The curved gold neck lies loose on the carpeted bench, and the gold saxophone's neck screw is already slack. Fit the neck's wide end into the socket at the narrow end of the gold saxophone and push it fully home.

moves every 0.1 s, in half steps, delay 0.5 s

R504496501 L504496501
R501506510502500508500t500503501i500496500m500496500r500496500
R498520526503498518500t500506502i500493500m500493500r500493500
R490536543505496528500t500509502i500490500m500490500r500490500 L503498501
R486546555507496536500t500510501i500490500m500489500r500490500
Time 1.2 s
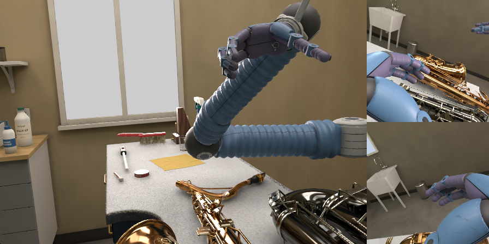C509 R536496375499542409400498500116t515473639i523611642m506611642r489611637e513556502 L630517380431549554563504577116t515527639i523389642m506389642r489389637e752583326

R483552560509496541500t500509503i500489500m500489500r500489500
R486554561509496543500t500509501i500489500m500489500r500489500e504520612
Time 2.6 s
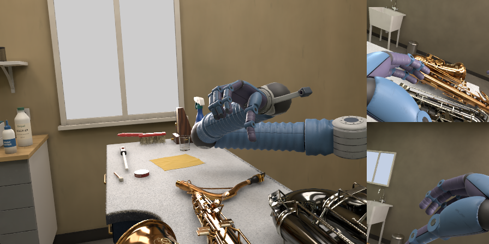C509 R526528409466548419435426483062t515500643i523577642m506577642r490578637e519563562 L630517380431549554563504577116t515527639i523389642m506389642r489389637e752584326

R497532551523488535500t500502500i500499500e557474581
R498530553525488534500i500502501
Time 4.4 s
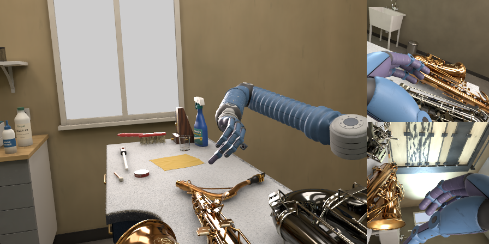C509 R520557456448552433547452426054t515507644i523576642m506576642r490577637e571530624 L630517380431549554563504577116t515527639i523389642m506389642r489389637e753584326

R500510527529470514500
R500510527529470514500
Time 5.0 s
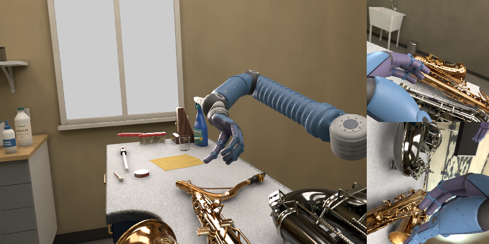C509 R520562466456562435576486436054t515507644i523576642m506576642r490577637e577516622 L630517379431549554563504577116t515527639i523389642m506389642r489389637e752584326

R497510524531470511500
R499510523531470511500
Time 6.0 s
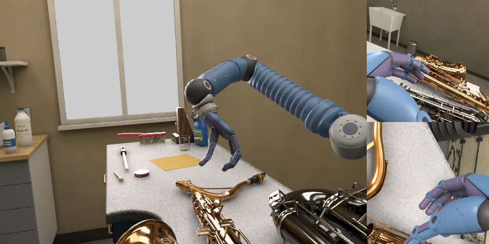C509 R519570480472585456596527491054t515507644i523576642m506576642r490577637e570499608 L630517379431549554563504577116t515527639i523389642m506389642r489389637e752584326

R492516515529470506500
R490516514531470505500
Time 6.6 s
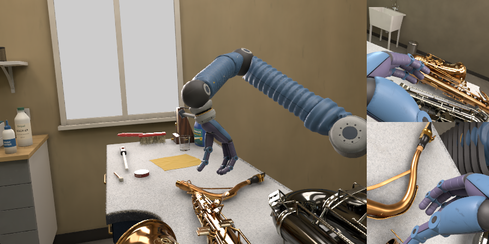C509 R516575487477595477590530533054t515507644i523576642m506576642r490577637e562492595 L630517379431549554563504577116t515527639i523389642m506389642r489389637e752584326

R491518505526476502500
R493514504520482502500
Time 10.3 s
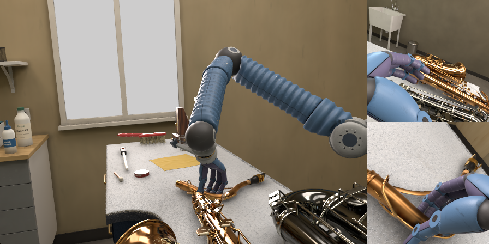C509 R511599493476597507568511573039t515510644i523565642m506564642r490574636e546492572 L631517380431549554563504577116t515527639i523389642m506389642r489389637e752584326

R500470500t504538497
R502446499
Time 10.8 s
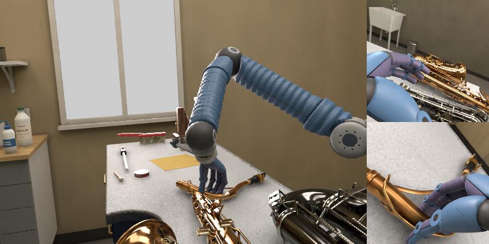C509 R511599493476597507568511573032t514518645i522565642m506565641r490574636e546492572 L631517379431549554563504577116t515527639i523389642m506389642r489389637e752584326

R502466499t501532497i498476490m500487494r500494499
Rt501537496i497474489m500486493r500493498
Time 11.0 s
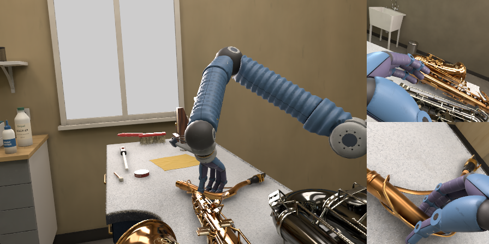C509 R510598493476597507568511573032t514518645i522565642m506565642r490574637e546491572 L630517379431549554563504577116t515527639i523389642m506389642r489389637e752584326

R503492501
Rt501537497
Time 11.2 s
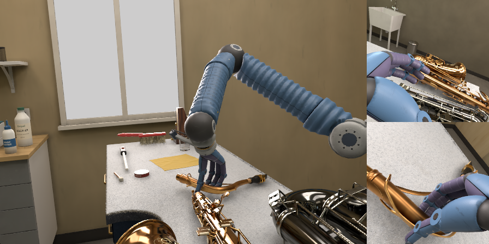C509 R510591493475597506568512573030t516520646i522566643m506565643r490573637e549488573 L630517380431549554563504577116t515527639i523389642m506389642r489389637e752584326

R504494501502500499500
hold
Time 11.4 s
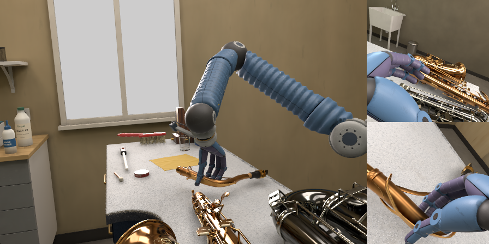C509 R510586493475597506568513573031t515519645i523565643m505565643r490573637e551486574 L631517380431549554563504577116t515527639i523389642m506389642r489389637e753584326

hold
hold
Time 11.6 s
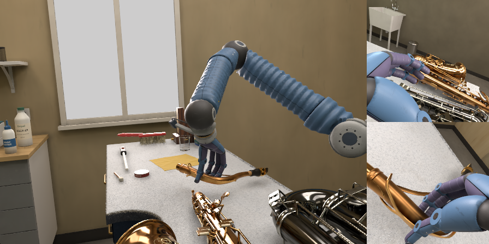C509 R510584493475597506568513573031t515519645i523565643m506565643r490573637e552486574 L631517379431549554563504577116t515527639i523389642m506389642r489389637e752584326

Rt500536496
R503494503
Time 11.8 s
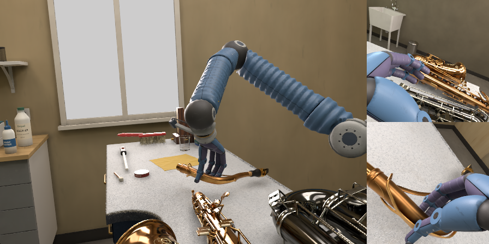C509 R510584493475597506568513572031t516519645i522566643m506565643r490573637e552486574 L630517380431549554563504577116t515527639i523389642m506389642r489389637e752584326

R505492503
hold
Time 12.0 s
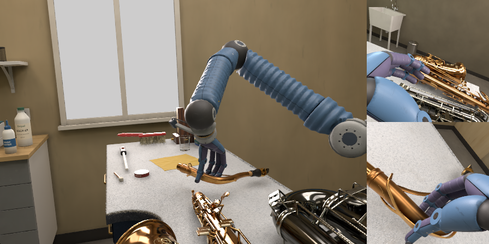C509 R510584493475597507568512573030t516520646i522566643m506565643r490573637e552486574 L630517380431549554563504577116t515527639i523389642m506389642r489389637e752584326

Rt499536496m500485493
hold
hold
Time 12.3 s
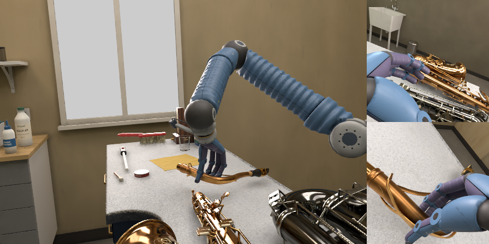C509 R510584493475597507568512573030t516520646i522566643m506565643r490573637e552486574 L630517379431549554563504577116t515527639i523389642m506389642r489389637e752584326

R502492506501490497500
R501490510501478496500
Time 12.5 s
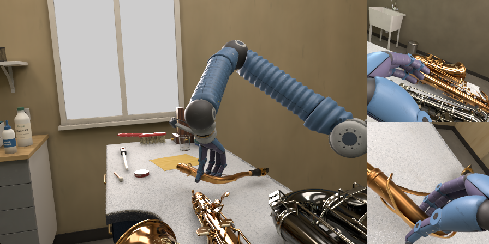C509 R511583493475597507568512573030t515520646i522566643m506565643r490573637e552485574 L630517380431549554563504577116t515527639i523389642m506389642r489389637e752584326

R500486515501470496500
R498486515501466496500e518482503
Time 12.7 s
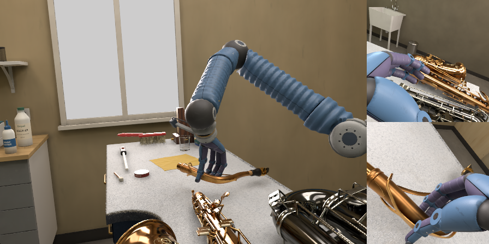C509 R511583493475597507568512573030t515520646i522566643m506565643r490573637e552485574 L631517379431549554563504577116t515527639i523389642m506389642r489389637e752584326

R499486517501462496500e529462493
R499484517501460497500e523474501
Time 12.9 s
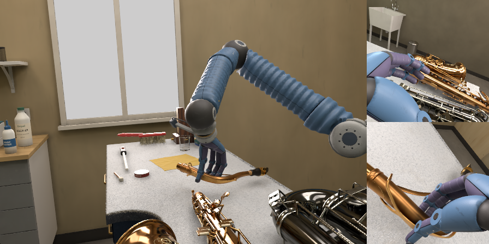C509 R511583493475597507568512573031t515520645i522566643m506565643r490573637e552485574 L630517379431549554563504577116t515527639i523389642m506389642r489389637e752584326

R499484517503462497500e514496517
R497488518503462497500e509508522
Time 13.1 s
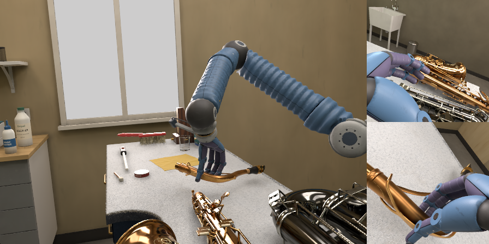C509 R510583494476597505562511577031t514520645i522566643m506565643r490573637e553486575 L630517379431549554563504577116t515527639i523389642m506389642r489389637e752584326

R497488518503462497500e509508522
R499486517503462497500e512506526
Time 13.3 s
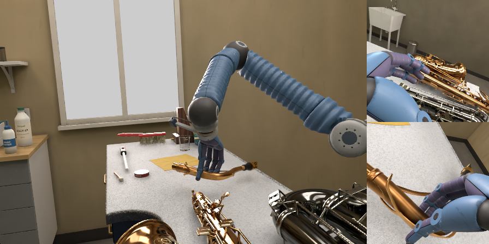C509 R510582495477597503555511583031t514520645i522566643m506565643r490573637e555485577 L630517380431549554563504577116t515527639i523389642m506389642r489389637e752584326

R499486517503462497500e512506524
R498490515503462497500e512508524
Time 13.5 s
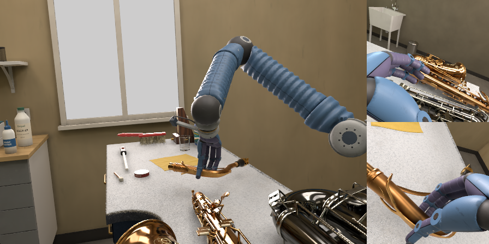C509 R510581497478598499540510591031t514520645i522566643m506565643r490573637e558481577 L631517379431549554563504577116t515527639i523389642m506389642r489389637e752584326

R498488515503462497500t499536496i498474490e514506525
R498490515503462497500
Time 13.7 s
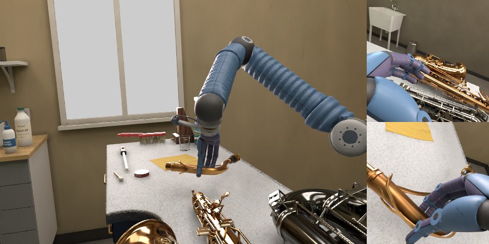C509 R509580499479598497527509596030t514520645i522566643m506565643r490573637e560482580 L631517379431549554563504577116t515527639i523389642m506389642r489389637e752584326

R497490518504462499500
R497492518504462499500
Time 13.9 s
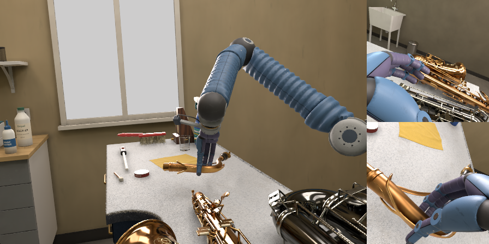C509 R509579500481598494513508599031t514520645i522566643m506565643r490573637e562483584 L630516380431549554563504577116t515527639i523389642m506389642r489389637e752584326

R499492517506462498500e513520534
R498494515506462498500e508528537
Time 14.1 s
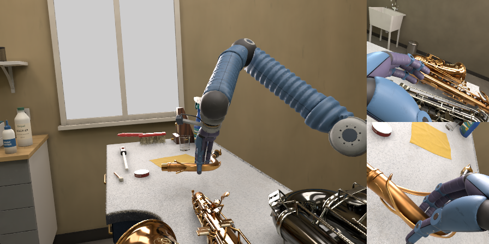C509 R508578502483598493499507600031t514520645i522566643m506565643r490573637e563483587 L631517380431549554563504577116t515527639i523389642m506389642r489389637e752584326

R498494515504462499500
R497494516504462499500
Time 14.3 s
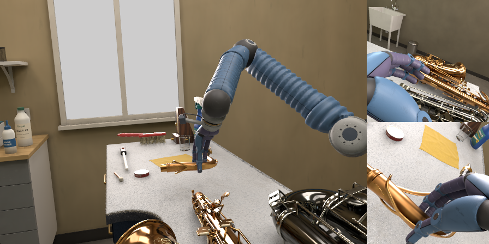C509 R508578503485599491489507599031t514520645i523566643m506565643r490573637e566484590 L631517379431549554563504577116t515527639i523389642m506389642r489389637e752584326

R498496515504462501500
R498496515504462501500
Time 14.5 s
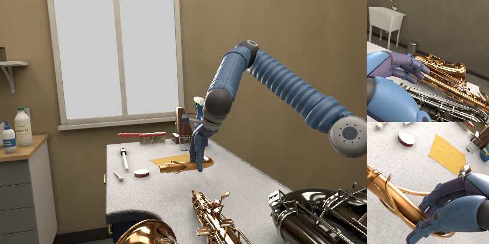C509 R508578504487599490475506597031t513519645i523565643m506565643r490573638e568485594 L630517379431549554563504577116t515527639i523389642m506389642r489389637e752584326

R498498515504462501500t502536497i497475490
R498500515504462501500
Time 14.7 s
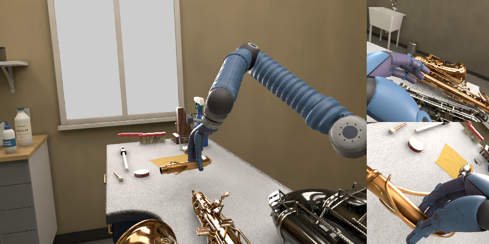C509 R507577506490599490458505591031t513519645i523565643m506565643r490573638e570488598 L631517379431549554563504577116t515527639i523389642m506389642r489389637e752584326

R498500515504462501500
R498500515503462501500
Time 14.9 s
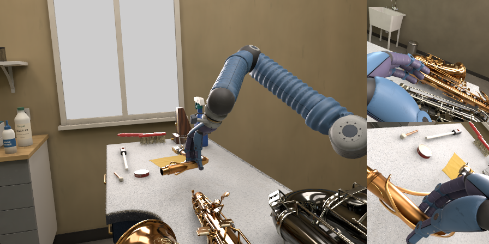C509 R507577508493599490446504584031t513519645i523565643m506565643r490573638e572489602 L630517380431549554563504577116t515527639i523389642m506389642r489389637e752584326

R499500517503462503500
R499504517505462503500
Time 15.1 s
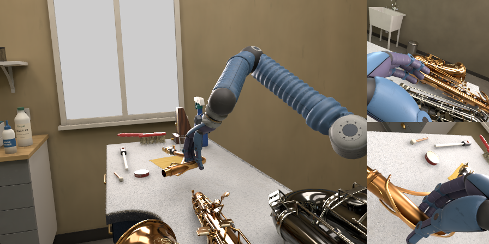C509 R506578509494599490435503576031t513519645i523565643m506565643r490574638e575490605 L631517379431549554563504577116t515527639i523389642m506389642r489389637e752584326

R498508515505462503500
R498512515503462503500
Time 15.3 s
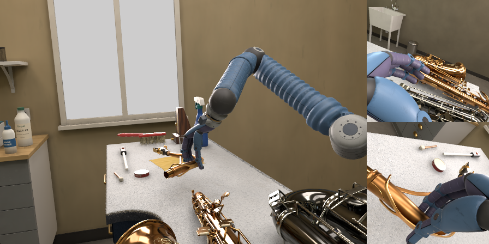C509 R506578511496600491425503566031t514519645i522565643m506565643r490573638e578491608 L631517379431549554563504577116t515527639i523389642m506389642r489389637e752584326

R499518517503462503500
R498522520503462503500
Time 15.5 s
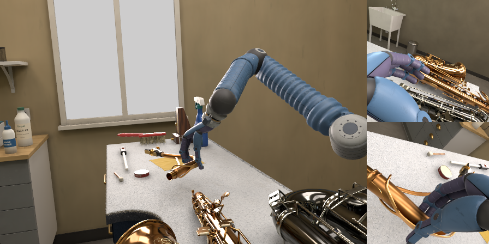C509 R505579513497600492416502555031t514519645i522565643m506565643r490573638e582493611 L630517379431549554563504577116t515527639i523389642m506389642r489389637e752584326

R497522518503462503500
R498522515503464503500
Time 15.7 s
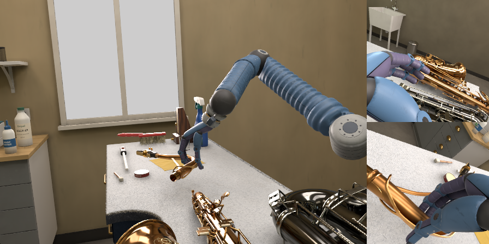C509 R505580514497600493409501542030t514520645i522565643m506565643r490573638e585494614 L631517380431549554563504577116t515527639i523389642m506389642r489389637e752584326

R503520503503470503500
R505520490501476504500
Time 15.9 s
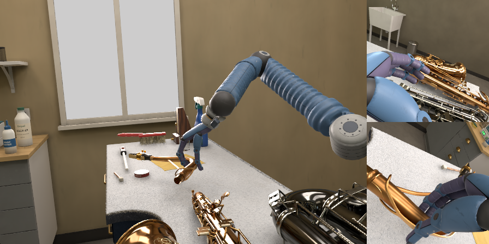C509 R505581516498600494404500529030t514520645i522565643m506565643r490573638e588496617 L630517379431549554563504577116t515527639i523389642m506389642r489389637e752584326

R506516479501482502500
R507512477501488502500
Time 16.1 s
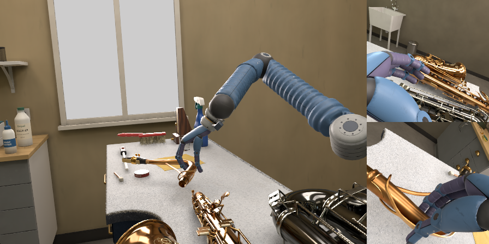C509 R504584518498600494401499515030t514520645i522565643m506565643r490573638e591498620 L630517380431549554563504577116t515527639i523389642m506389642r489389637e752584326

R505504484501494502500
hold
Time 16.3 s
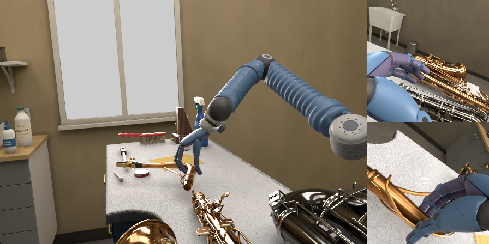C509 R504587519498600495400498502030t514520645i522565643m506565643r490573638e593499622 L630517380431549554563504577116t515527639i523389642m506389642r489389637e752584326

R503494501499500503500
hold
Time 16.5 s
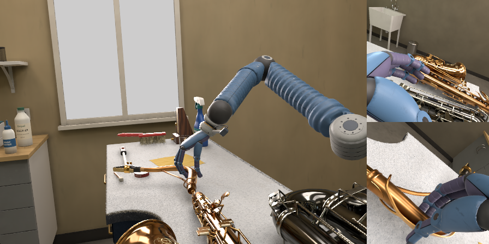C509 R504590518498600496400498492030t514520645i522565643m506565643r490573638e593501623 L631517380431549554563504577116t515527639i523389642m506389642r489389637e752584326

hold
R508492493501502502500
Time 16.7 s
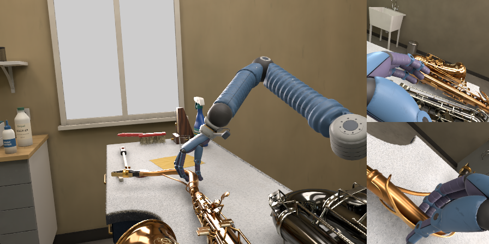C509 R504592516498600496401498488030t514520645i522565643m506565643r490573638e591502622 L630517379431549554563504577116t515527639i523389642m506389642r489389637e752584326

R513490488499506504500
R516490484499506504500
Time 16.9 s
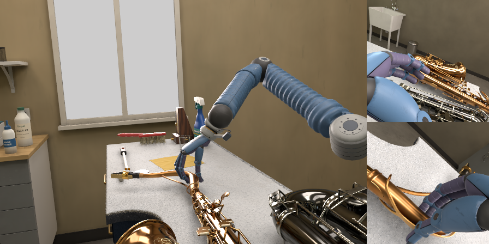C509 R504592515498600496401498487030t514520645i522565643m506565643r490573638e590502622 L630517379431549554563504577116t515527639i523389642m506389642r489389637e752584326

R516490484499506503500
R513492488
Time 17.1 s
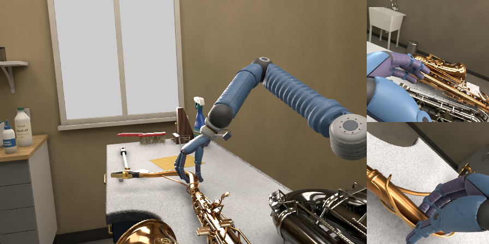C509 R504592515497600496401497487030t514520645i522565643m506565643r490573638e590502623 L631517380431549554563504577116t515527639i523389642m506389642r489389637e752584326

R507492489
R504494492
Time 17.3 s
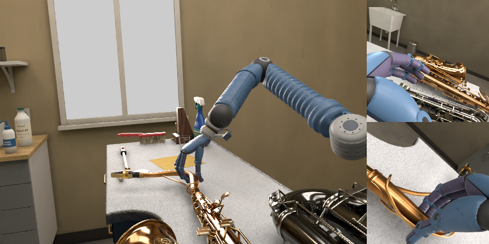C509 R505592515497600496401497487030t514520645i522565643m506565643r490573638e590502622 L631517380431549554563504577116t515527639i523389642m506389642r489389637e752584326

R505494494
hold
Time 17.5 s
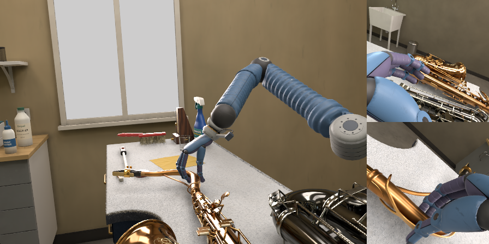C509 R506591513496600496401496490030t514520645i522565643m506565643r490573638e589502622 L630517379431549554563504577116t515527639i523389642m506389642r489389637e752584326

R506492498
R506490500
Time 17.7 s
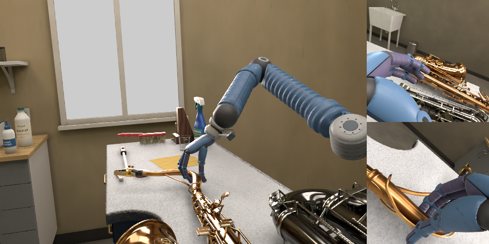C509 R507591511496600495400495491030t514520645i522565643m506565643r490573638e588502621 L630517379431549554563504577116t515527639i523389642m506389642r489389637e752584326

R506488500
Re497508503
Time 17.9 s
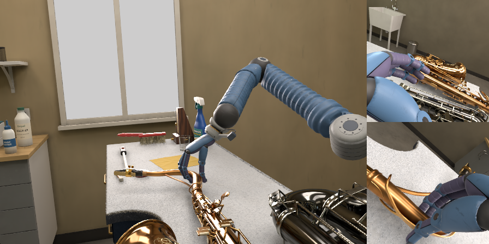C509 R507591511496600495400495491030t514520645i522565643m506565643r490573638e588502621 L630517379431549554563504577116t515527639i523389642m506389642r489389637e752584326

R503496501496498501500
R499502503492494500500
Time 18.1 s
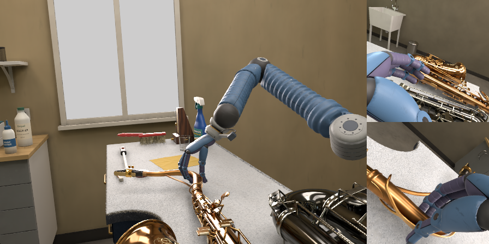C509 R508591510496600495400496491030t514520645i522565643m506565643r490573638e587502621 L630517379431549554563504577116t515527639i523389642m506389642r489389637e752584326

R494506502487490500500
R492508500487490500500
